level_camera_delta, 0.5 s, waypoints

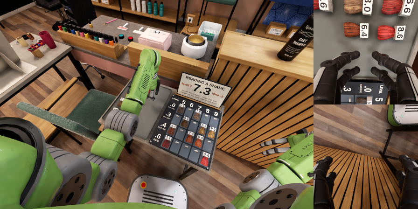R 553 616 157, 0 100 0, -98 0 18, 126, tips 18 -74 147, 18 74 147, -18 74 147, -18 -74 147. L -27 633 492, 1 100 0, 40 0 92, 22, tips 19 19 147, 18 -19 147, -18 -19 146, -18 19 146. Base. Head 10 56. Camera 691, 0 83 55, 100 0 0

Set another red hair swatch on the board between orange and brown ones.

R500500500500500500500 L444514518501501501500t500500500i500500500m500501500r500500500 B500500500
